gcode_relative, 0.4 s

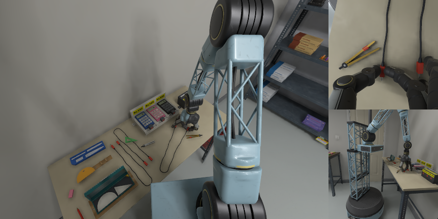R 557 -22 882, -2 -1 -100, 56 83 -1, 5, tips 0 -17 174, 30 98 175, 0 11 176, -30 98 176. Base. Camera 17 195 1737, 64 -7 -76, -10 -99 0

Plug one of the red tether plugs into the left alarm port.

G91 G1 X11.6 Y-11.9 Z64.6 A1.8 B-1.3 C6.4 S0.0
